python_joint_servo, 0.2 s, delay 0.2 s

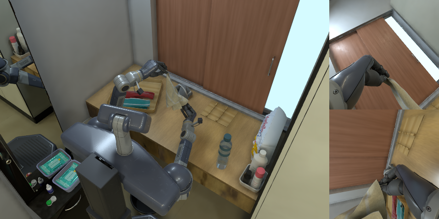R joints -37 30 18 74 33 -21 88, 643 115 1001, 42 85 32, 82 -21 -54, 0, tips 15 42 125, 25 49 125, 5 51 126, -13 47 122, -28 49 110. L joints 36 63 -20 117 47 -71 11, 533 177 1291, 78 -32 -54, -49 21 -84, 0, tips 10 -46 123, 22 -46 124, 3 -53 128, -13 -47 122, -27 -49 110. Torso joints 553. Base. Camera -418 -543 2235, 55 42 -72, 60 -80 -1
right.servo_j([-0.649, 0.518, 0.310, 1.289, 0.573, -0.370, 1.533])
right.gripper.move(0.000)
right.move_thumb(0.015, 0.042, 0.125)
right.move_index(0.025, 0.049, 0.125)
right.move_middle(0.005, 0.051, 0.126)
right.move_ring(-0.013, 0.047, 0.122)
right.move_little(-0.028, 0.049, 0.110)
left.servo_j([0.627, 1.101, -0.355, 2.037, 0.816, -1.233, 0.186])
left.gripper.move(0.000)
left.move_thumb(0.010, -0.046, 0.123)
left.move_index(0.022, -0.046, 0.124)
left.move_middle(0.003, -0.053, 0.128)
left.move_ring(-0.013, -0.047, 0.122)
left.move_little(-0.027, -0.049, 0.110)
torso.move(0.553)
base.move(0.000, 0.000, 0.000)

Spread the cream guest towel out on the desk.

right.servo_j([-0.734, 0.508, 0.422, 1.350, 0.252, -0.308, 1.550])
right.move_thumb(0.018, 0.070, 0.112)
right.move_index(0.019, 0.034, 0.119)
right.move_middle(0.005, 0.043, 0.122)
left.servo_j([0.706, 1.039, -0.311, 2.050, 0.969, -1.244, 0.080])
left.move_thumb(0.018, -0.069, 0.112)
left.move_index(0.019, -0.034, 0.119)
left.move_middle(0.005, -0.041, 0.121)
left.move_little(-0.027, -0.050, 0.110)
base.move(0.000, 0.000, -0.001)
